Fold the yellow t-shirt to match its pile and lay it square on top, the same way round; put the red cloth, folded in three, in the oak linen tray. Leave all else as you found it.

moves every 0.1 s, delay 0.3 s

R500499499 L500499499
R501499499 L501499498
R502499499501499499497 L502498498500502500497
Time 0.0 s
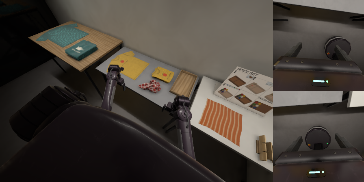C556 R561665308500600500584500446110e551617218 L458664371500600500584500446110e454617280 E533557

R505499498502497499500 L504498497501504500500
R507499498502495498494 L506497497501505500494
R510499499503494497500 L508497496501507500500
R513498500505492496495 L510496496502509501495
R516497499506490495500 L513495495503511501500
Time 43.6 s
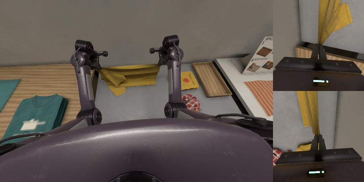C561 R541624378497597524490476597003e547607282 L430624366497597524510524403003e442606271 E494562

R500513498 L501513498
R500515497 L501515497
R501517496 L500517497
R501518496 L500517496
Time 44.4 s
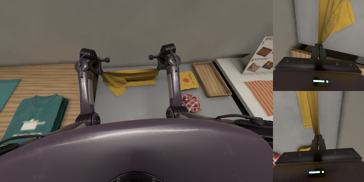C561 R541636376498597524490476596003e550609277 L430636365497597524510524404003e441609266 E494562

R502515485502500500500 L501515485502500500500
R502515484 L501515484
R501514483 L501514483
R501515483501500500500 L502515482
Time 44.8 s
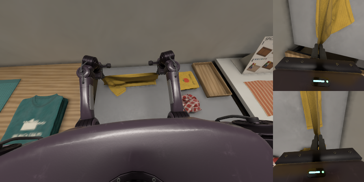C561 R541643372498597526490474596003e551612270 L431643361497597525510526404003e440611260 E494562

R502515483 L502515483501500500500
R502515484501500500500 L501515484
R502514485 L501515484502500501500
R502514485502500500500 L501515485
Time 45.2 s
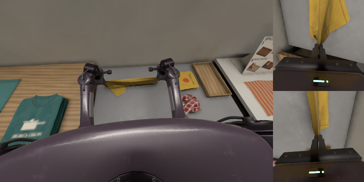C561 R542650365498596527490473596003e553615262 L431650354498596527510527404003e440614251 E494562

R501514485 L501514485502500500500
R501515485502500501500 L502514485
R502515485502500501500 L501514485502500500500
R502514485502500500500 L501514486
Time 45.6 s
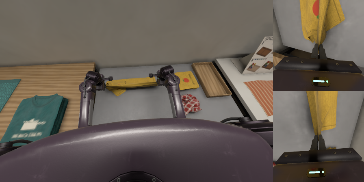C561 R543657359498596529490471595003e556616254 L432657347497596529510529405003e438616242 E494562

R501514485502500500500 L502515485502500500500
R501514485e504499484 L501514485
R502513486501500500500e503499486 L501513486502500500500
R501511488502500500500e505499488 L501511488e496499487
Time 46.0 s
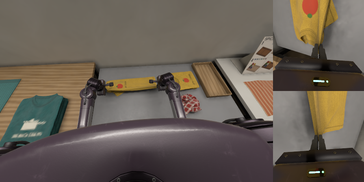C561 R544664352497595531490468594003e559617246 L433664341497595531510531406003e436616234 E494562

R501509490 L501509489e498499489
R501508491 L501507491501500500500e497499491
R501506492 L500506492e496499493
R501505493501500500500 L500505494e497499495
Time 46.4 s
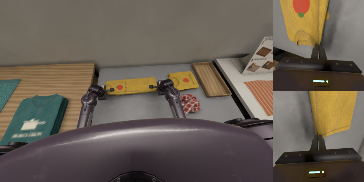C561 R544670347497594533490466594003e561616239 L433670335497594533510534406003e433616227 E494562

R501503496 L500503496e498499497
R501501498 L501502497e498499498
R500500498 Le499500499
hold
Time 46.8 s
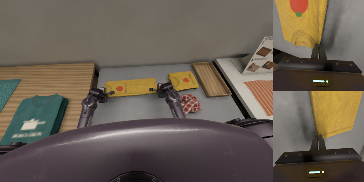C561 R544673343497594534490465593003e563616236 L434673332497594534510534407003e432615224 E494562

hold
hold
R501499498 L500499497
R501499496500500500510 L500499495501500501510
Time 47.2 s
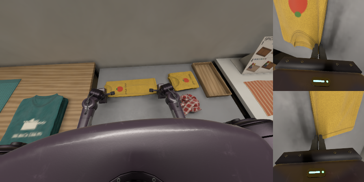C561 R544674343497594535490465593003e563616235 L434674332497594534510534407003e432615223 E494562

R501499494500500500509 L500499495501500501509
R500499494500500500519 L500498495500500500519
R500498495 L500498495
R501497496501500500518 L501498495500500500523
R501498496 L501497495
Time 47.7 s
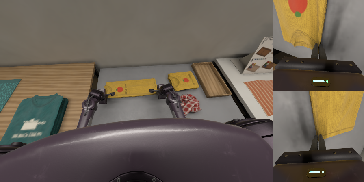C561 R545674341497594534490466593003e563615234 L434674330496594535509535407003e430615222 E494562

R500498495 L500497495
hold
R500498498 L500499498
R501496498 L500497498
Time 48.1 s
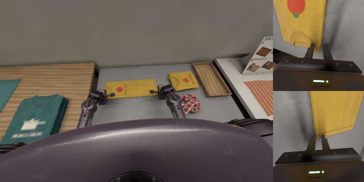C561 R545673340497594535490465593026e564615232 L434673328496594534510535407030e431615220 E494562

R501494496500500500508 L501493496500500500509
R500489494 L501488494
R500484493500500500504 L501484493500500500513
R501482493 L501482494
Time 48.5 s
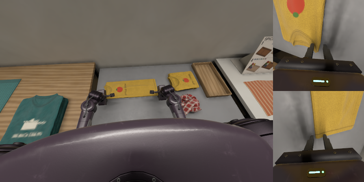C561 R545672339497594535490465593030e564615231 L434673328496594534510535407030e431614219 E494562

R501482494500500500504 L501482494500500500503
R501482495 L501483495
R500482496499500500503 L500482495500500500503
R500481497 L500481496
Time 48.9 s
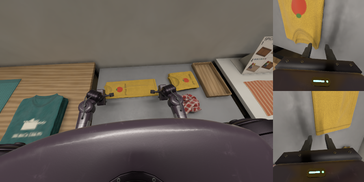C561 R545667337497594535490465593042e563614228 L434667326496594535510535407043e433614217 E494562

R500482497 L501482497
R500487497 L501487498
R500492498 L500492498
L500496499
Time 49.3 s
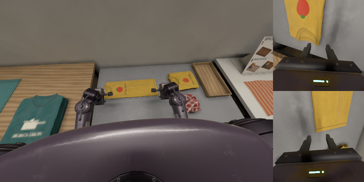C561 R545658335497594534490466593049e559614227 L435658323496594535510535407049e438614215 E494562

R500498500
hold
L500499499
hold
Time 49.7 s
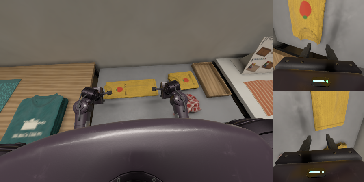C561 R545654334497594534490466593049e558614227 L435654323497594535509535407049e441615216 E494562

R500499500 L500499499500499500500
R499499501500499499500 L501500500500498499500
R497499503500497499500 L503500500500497499500
R496499505500495499500 L504499500500495499500
R494499507500494498500 L505499501500494498500
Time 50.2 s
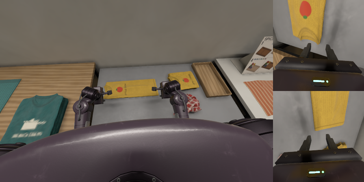C561 R545654335497594534490466593049e558614227 L435654323496594534510535407049e440615216 E494562

R492499509499492497500 L507499501501493497500
R491499510498490497500 L509500501501490496500
R488498512499489497500 L510500502500489496500
R485498514499487497500 L512499503500488496500
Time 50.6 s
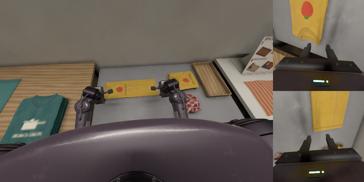C561 R543653337497594534483466593049e558615230 L436654324496594534517534408049e439615216 E494562

R485498515498486496500 L514499503500486495500
R483498516498486496500 L514500502500485495500
R483499515498485496500 L515499502500486495500
R483499514498485496500 L515499503500486495500
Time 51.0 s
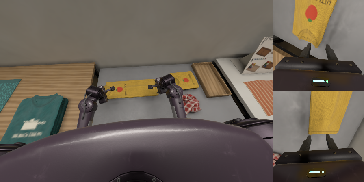C561 R538653343496595531465470589049e557616239 L441654325496594534535533412049e436615217 E494562

R483499514499486495500 L516500503501485495500
R481499514499486495500 L516500503501485495500
R482499513498485496500 L516499503500486494500
R481498513498485496500 L516499504500486494500
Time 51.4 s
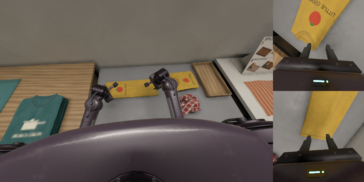C561 R530653350496596526444476579049e554617250 L448654326496594533556529423049e432615220 E494562

R480499513498486496500 L517500503500486495500
R480499512498486496500 L517499503500486495500
R480499511499485497500 L518499504500486495500
R479500512499485497500 L518501504500486495500
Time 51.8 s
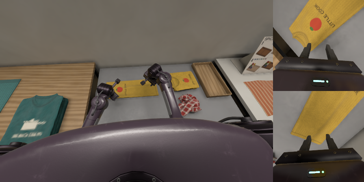C561 R522653356497597523426482565049e552615261 L455654328496594533575524438049e430615225 E494562

R478502512498485497500 L518502504500485495500
R476503512498485498500 L519502504499485495500
R475504511498485498500 L520503504499486495500
R475506510498485498500 L521505504500486495500
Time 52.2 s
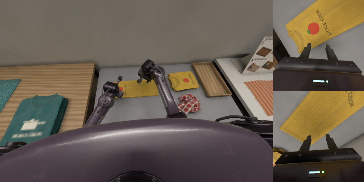C561 R512653362498598520412489547049e549612271 L462654330496595532588518456049e428615231 E494562

R475507509498485498500 L520506504500486496500
R475508509498485498500 L520507505499485496500
R476509508498486497500 L521508505499485495500
R479510505498487498500 L519509504500487495500
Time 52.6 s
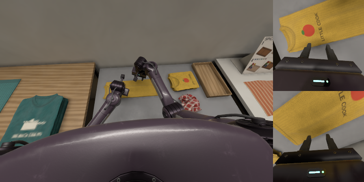C561 R501656367498599516403494525049e545607281 L471657332496595530597511478049e430615238 E494562

R482510503498489499500e489486514 L517509503500489496500
R486513501499492499500e490487512 L515512502499492497500
R489517500500494499500e492487512 L512516502499495498500
R491517500500496500500e492488510 L509517502499497499500
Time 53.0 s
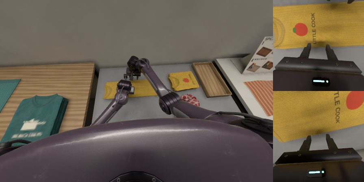C561 R491660370499599511400498503049e540599291 L480660335496596528600504500049e435616244 E494562

R493514500500497500500e491489508 L508515501500498499500
R496509500500498500500 L505510500
R498505499500499500500 L503505499500499500500
R499502498
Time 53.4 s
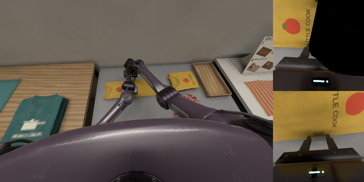C561 R485668371499600510400500493049e536594295 L485667336497597526600501509049e442616246 E494562

hold
hold
L500500499
hold
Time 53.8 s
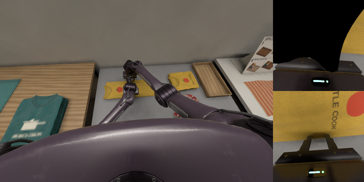C561 R484671372499600509400500491049e534592297 L487671337497597526599500511049e444616246 E494562

R501500498 L501501499
R500502496 L501502498
R500503495499500500500 L501504497
R500504495 L500505497
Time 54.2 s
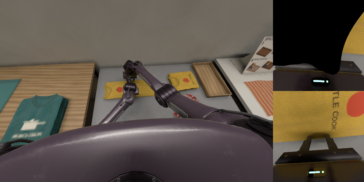C561 R484671371499600509400500491049e534592297 L487671337497597526599500511049e444616246 E494562

R500503496 L500504498
R501503496500499500500 L501503498
L501501498500501499500
hold
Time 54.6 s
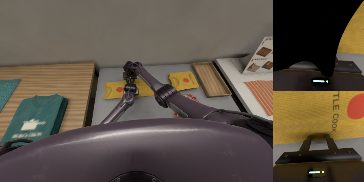C561 R484673370499600508400500491049e534592296 L487673336497597526599500511049e444616245 E494562

L500499499500500500500
hold
hold
hold
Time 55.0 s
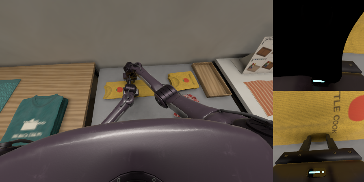C561 R484674370499600508400500490049e534593296 L487674336498597526600499510049e445616244 E494562

R501498498
hold
hold
hold
L500500499
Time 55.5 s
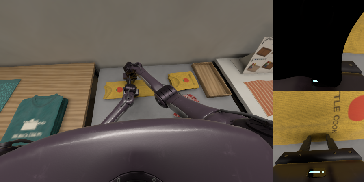C561 R484674370499600508400500490049e534593296 L487674336498597526599500510049e445616244 E494562

R500501499 L500502500
R500502499 L500502500
R501501499 L500502500
R501501498 L500502500
L500502499
L500502499
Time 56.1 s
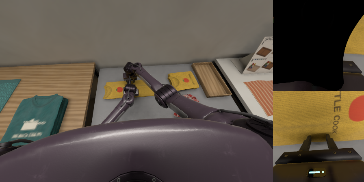C561 R484675370499600508400500490049e534592296 L487674336498597526599500510049e445616244 E494562

R500501499 L500502500
R500501499500500500494 L500502500500500500495
R501501499
L500503499500500500495
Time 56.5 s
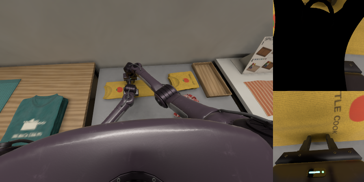C561 R484675370499600509400500490049e534592296 L487675336498597526599500510049e445616244 E494562

hold
R501502499
hold
R501502498500500500494 L499502499500500500493
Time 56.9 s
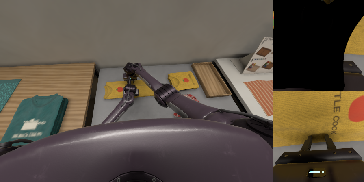C561 R484676370499600509400500490043e533592297 L487675337498597526599500510049e446616245 E494562

hold
L499503499
hold
R501502498500500500493 L499503499500500500493
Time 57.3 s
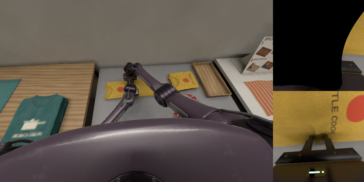C561 R484676370499600509400500490037e533591297 L487675337498597526599499510037e446616245 E494562

R501503498
hold
hold
R501503498500500500494 L500503499499500501494
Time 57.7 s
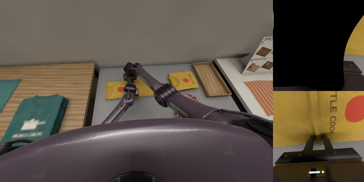C561 R484676370499600509400500490031e533592297 L487675337498596526599499510030e446616245 E494562

hold
L499504499
hold
R502503498499501500493 L499503499500500500493
hold
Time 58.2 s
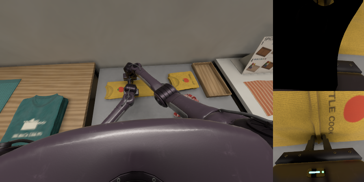C561 R483676370499600509400500490025e533592297 L487675337497597526600500510025e446616245 E494562

R501502498500500500500
hold
R501503498500500500493 L499503499500500500493
R501502498
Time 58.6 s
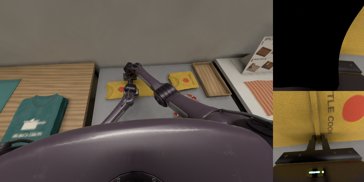C561 R484676370499600508400500491019e533591298 L487675337498597526600500510018e446616245 E494562

hold
hold
R502502498500500500495 L499503499500499500496
hold
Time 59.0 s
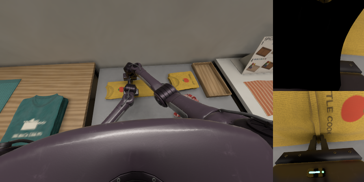C561 R483676370499600509400500491013e533592297 L487675337498597526600500510012e446616245 E494562

hold
hold
R501502498500500500495 L500504499
R501503498500500500495
hold
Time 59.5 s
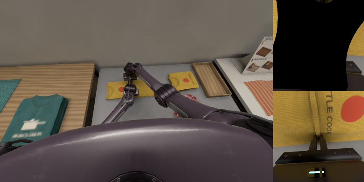C561 R484676370499600509400499490009e533592297 L487675337498596526599499511008e446616245 E494562

R501502498 L499503499
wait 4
R501503498
hold
L499504499
R501502498
hold
hold
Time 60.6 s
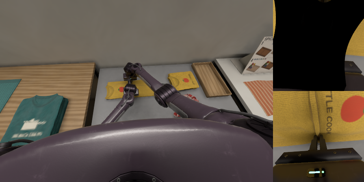C561 R484676370498600509400499491007e533592297 L487675337498596526599499511008e446616245 E494562

L499503498
R501503498
hold
hold
R501502498 L499504499
hold
hold
hold
R501503498 L499503499
hold
hold
hold
R501502498
hold
hold
hold
R501503498
hold
L499504499
R501502498
hold
L499503499
hold
hold
R501503498
hold
R501502498
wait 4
R501503498
L499504499
hold
R501502498
L499503499
hold
R501503498
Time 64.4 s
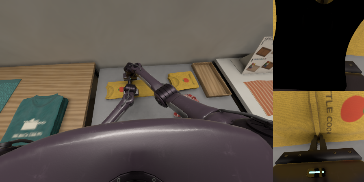C561 R484676370498600509400499491007e533592297 L487675337498596526599499511008e446616245 E494562

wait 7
R501502498 L499502499
R501501498
R501500498 L499501499
R501499498 L499500498
hold
L500500499
